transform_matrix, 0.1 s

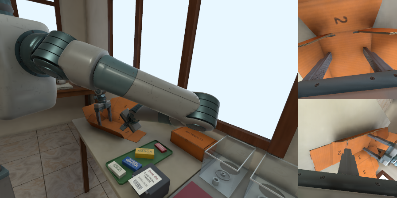R 464 -190 96, 41 59 -70, 4 75 66, 0. L 572 51 16, -1 -17 -99, 100 -4 0, 100. Base. Camera -207 -639 556, 87 38 -31, 42 -91 7
right matrix: -0.912 0.039 0.408 0.464 0.295 0.753 0.588 -0.190 -0.284 0.657 -0.698 0.096; gripper: 0.000
left matrix: 0.044 0.999 -0.007 0.572 0.985 -0.045 -0.165 0.051 -0.165 0.000 -0.986 0.016; gripper: 0.100
base: 0.000 0.000 0.000

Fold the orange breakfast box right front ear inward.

right matrix: -0.892 0.031 0.452 0.426 0.329 0.730 0.600 -0.184 -0.311 0.683 -0.661 0.071
left matrix: 0.043 0.999 -0.007 0.572 0.984 -0.044 -0.172 0.051 -0.172 0.000 -0.985 0.003
